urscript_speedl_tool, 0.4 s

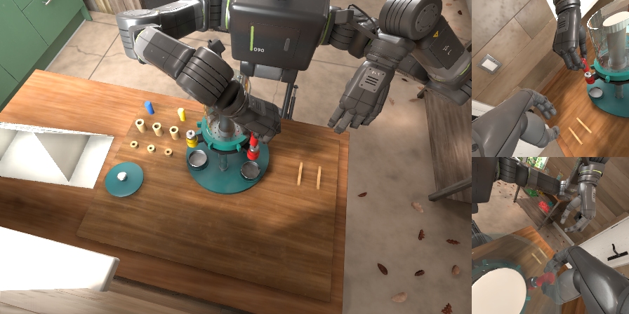R 53 498 312, -3 100 1, 100 3 6, 16, tips 15 31 124, 24 61 125, 6 62 125, -10 42 56, -22 41 51. L 242 475 337, 0 100 0, 49 0 87, 20, tips 15 -29 124, 24 -64 125, 6 -64 126, -10 -41 66, -21 -39 60. Base. Camera 755, 1 89 45, 100 -1 0

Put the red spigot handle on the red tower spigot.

speedl(in_tool([0.001, 0.002, 0.010, -0.02, 0.00, 0.00]), a=5) # right
rq_move(251) # right
set_thumb([0.000, 0.000, 0.000]) # right
set_index([0.000, 0.000, 0.000]) # right
set_middle([0.000, 0.000, 0.000]) # right
set_ring([0.000, 0.000, 0.000]) # right
set_little([0.000, 0.000, 0.000]) # right
speedl(in_tool([0.000, 0.000, 0.000, 0.00, 0.00, 0.00]), a=5) # left
rq_move(202) # left
set_thumb([0.000, 0.000, 0.000]) # left
set_index([0.000, 0.000, 0.000]) # left
set_middle([0.000, 0.000, 0.000]) # left
set_ring([0.000, 0.000, 0.000]) # left
set_little([0.000, 0.000, 0.000]) # left
set_base([0.000, 0.000, 0.000])
